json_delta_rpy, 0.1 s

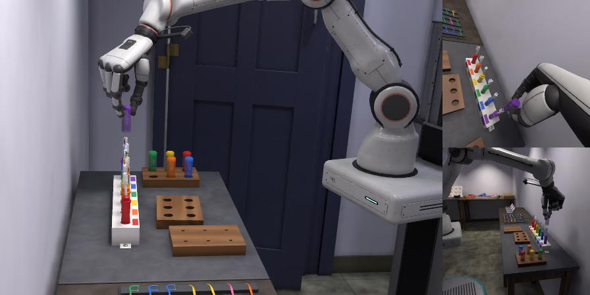R 685 -305 235, 1 0 -100, 92 39 1, 7, tips 22 46 176, 23 85 178, 10 64 89, -14 61 80, -31 60 72. Base. Camera 1148 1167 588, -43 -86 -28, -90 44 6

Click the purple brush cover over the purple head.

{"arm": {"position": {"x": 0.8, "y": 0.9, "z": -6.2}, "grip": 0.00}}
